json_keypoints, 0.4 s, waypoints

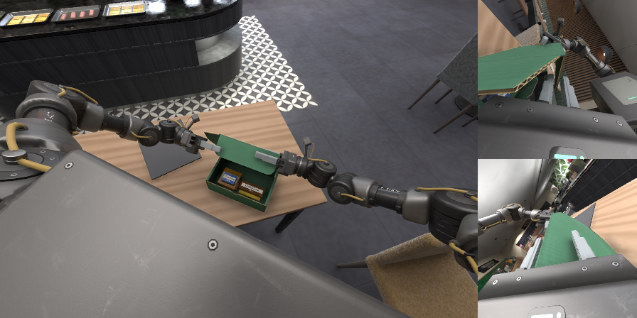R 467 119 213, -6 100 0, 77 4 -64, 55. L 417 258 211, 5 -100 0, -53 -3 85, 16. Base. Head 26 58. Camera 111 30 748, 48 23 -85, 44 -90 0
{"right": {"points": [473.8, -1.1, 213.0, 438.1, 117.2, 236.7, 495.7, 120.3, 188.6]}, "left": {"points": [410.2, 377.6, 211.2, 407.1, 257.3, 226.6, 426.1, 258.3, 196.2]}, "base": [0.0, 0.0, 0.000], "head": [0.453, 1.014]}

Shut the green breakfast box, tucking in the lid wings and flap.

{"right": {"points": [474.3, -1.1, 211.0, 439.3, 117.2, 234.8, 496.3, 120.3, 187.2]}, "left": {"points": [409.6, 403.5, 213.0, 406.5, 283.1, 228.2, 425.3, 284.1, 197.7]}}
